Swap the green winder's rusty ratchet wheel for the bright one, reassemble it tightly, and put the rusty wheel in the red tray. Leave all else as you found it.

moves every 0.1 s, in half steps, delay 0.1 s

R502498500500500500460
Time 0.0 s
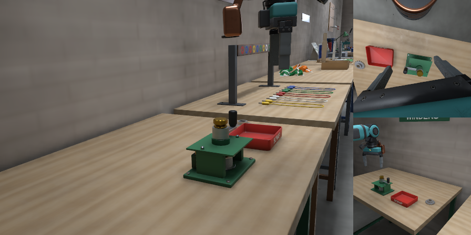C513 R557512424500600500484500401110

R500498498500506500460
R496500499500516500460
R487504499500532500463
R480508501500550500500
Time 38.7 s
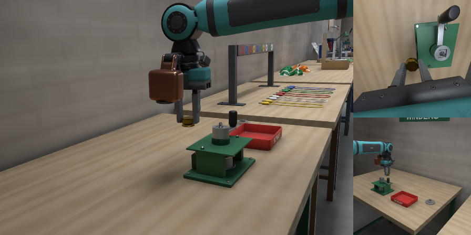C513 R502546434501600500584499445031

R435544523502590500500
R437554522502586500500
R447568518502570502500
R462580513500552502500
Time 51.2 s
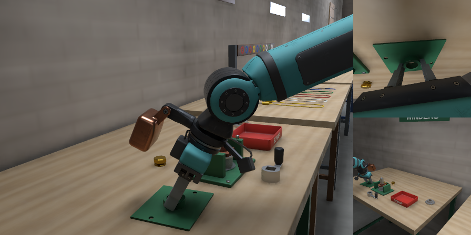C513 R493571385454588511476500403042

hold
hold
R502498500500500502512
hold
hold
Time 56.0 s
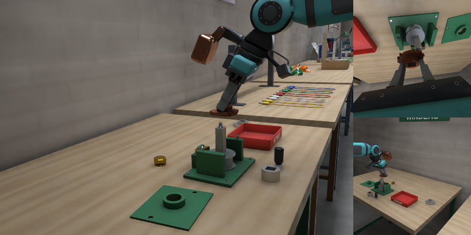C513 R529536436457588520457499410037

R572532603502524500500
R572532603502524500500
R572532603502522500500
R572532603502522500500
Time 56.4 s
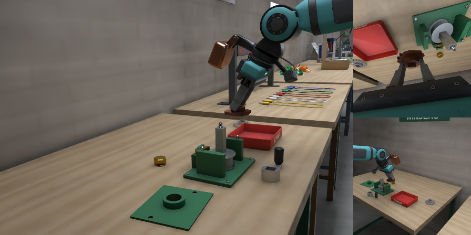C513 R541542455460588526444499417037

R570530601502522500500
R566532594502522500500
R557534581502520500500
R544538560502514500500
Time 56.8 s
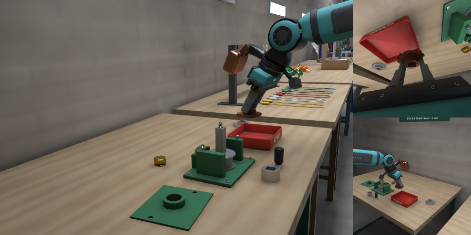C513 R553548473464588532433500425037

R529542537500508500500
R514538517500504500500
R508528506
R502512500
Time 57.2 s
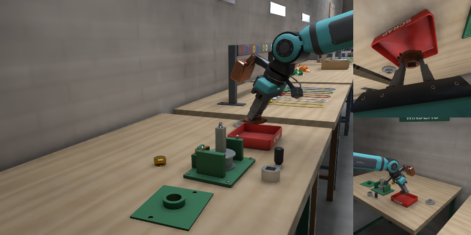C513 R558556480466588533430499429037

hold
hold
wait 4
R503496495
hold
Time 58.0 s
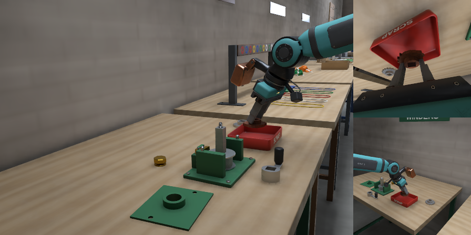C513 R558557480466588534430500429037

hold
hold
R502510498
R502528498
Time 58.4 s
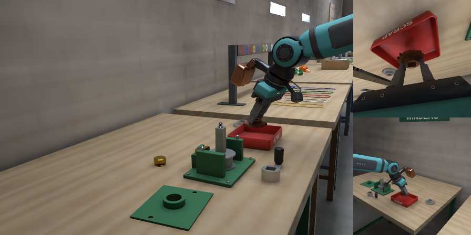C513 R558557480466588534430500429037

R502546498
R502552498
R502544498
R502530498
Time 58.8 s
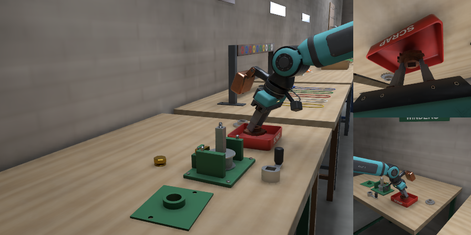C513 R558566480466588534430500429037

R502514498
hold
hold
R502498498500500500515
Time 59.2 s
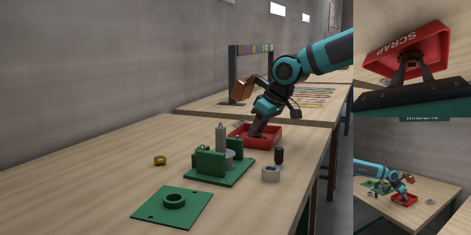C513 R558569480466588534430500429037

hold
hold
hold
R502496500
R502484500
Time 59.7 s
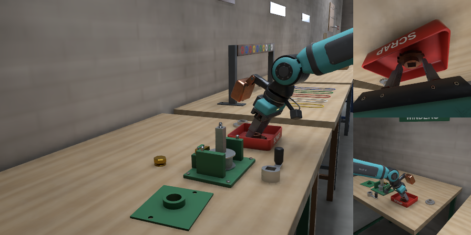C513 R558569480466588534430500429052

R502470500
R502448510
R502436528500498502500
R502440561502496502500
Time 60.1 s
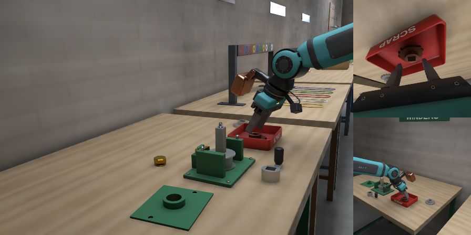C513 R558561482466588534430500429052

R502456590502494502500
R502470610502494502500
R504474616502492502500
R506476616503492503500
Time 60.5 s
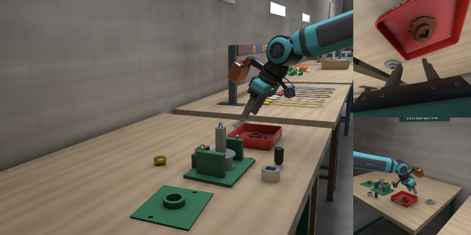C513 R558555500463587533433500426052

R505476614503492503500
R505480603503494503500
R504488591502494502500
R503506567502496502500
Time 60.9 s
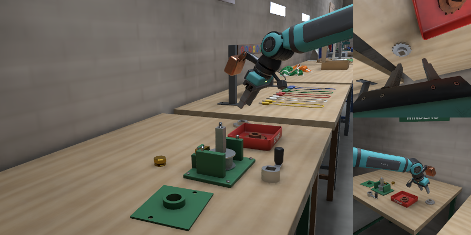C513 R559552520460586532436499423052

R502524545
R501528522
R502522508
R502510500
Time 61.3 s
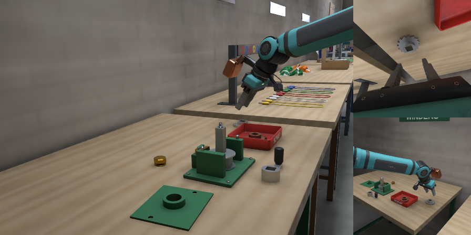C513 R559557526460586532437500422052

hold
hold
hold
R502506498
R502518498
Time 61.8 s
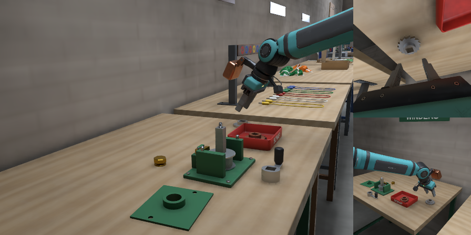C513 R559557526460586532437500422052

R503534497
R503544497
R503546497
R502540498
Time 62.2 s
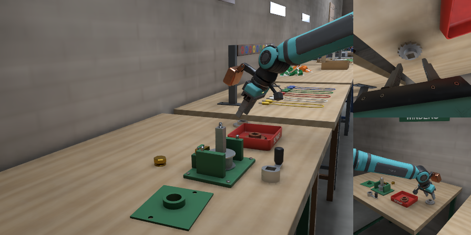C513 R559565526460586532437500422052

R502528498
R502518498
hold
hold
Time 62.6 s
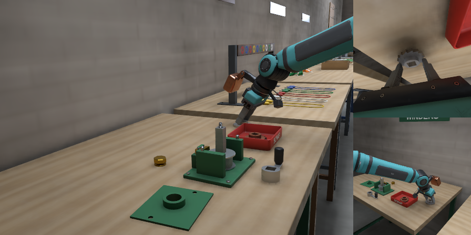C513 R559570526460586532437500422052

R502498498
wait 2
R502496498502500500460
R502496498502500500460
R502496498500500500460
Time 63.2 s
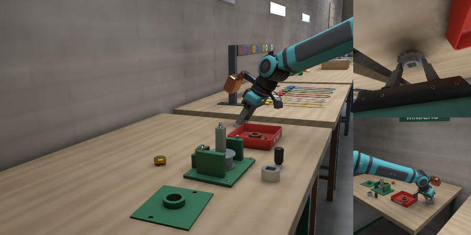C513 R559570526460586533437500422037

R502496500500500500490
R502488500500500500490
R502476498500500500490
R497452488
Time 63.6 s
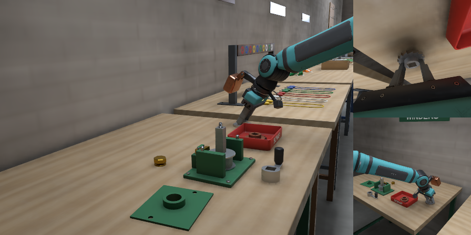C513 R559569526460586532437500422037

R494430475
R485420450
R474428422
R465440399
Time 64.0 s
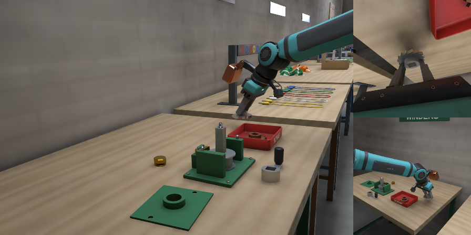C513 R556557518460586532437500422037

R460454388
R459460384500498502500
R459464382
R459462382
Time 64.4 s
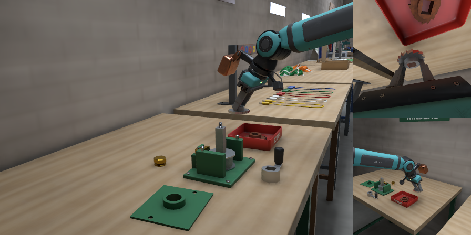C513 R549549498460586533437500422037

R459464382
R459462382
R459464382
R461462382500498500500
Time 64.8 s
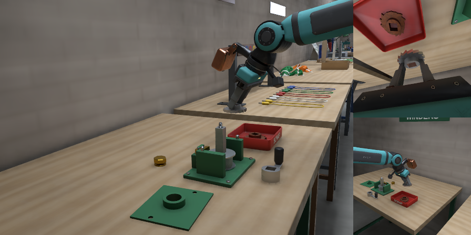C513 R541543477460585533437500422037

R459464382
R459464382
R459464382
R459462382
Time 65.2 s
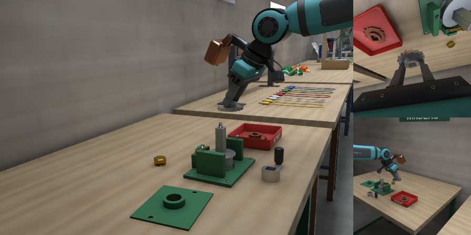C513 R533538455460585533438501422037

R459462382
R460468386
R464472393498498500500
R470488414
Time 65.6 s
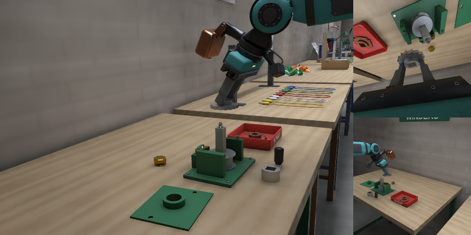C513 R526532435460586533438501421037

R480512439
R488530466
R496530484
R501518494
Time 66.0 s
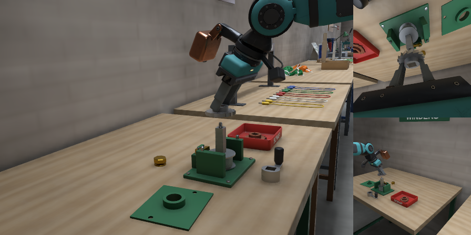C513 R523536427459586532439500421037

hold
R502500500
hold
hold
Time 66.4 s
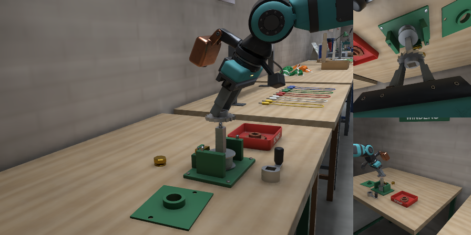C513 R523537426459586532439500421037

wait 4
R502496500
hold
hold
R502498500
R502502500
R502506500
R502508500
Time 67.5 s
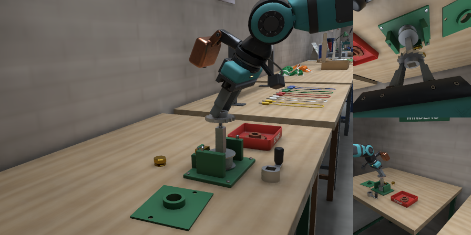C513 R523538427459586532439500421037

R504510499
R504510499502500500500
R504510499
R502508498
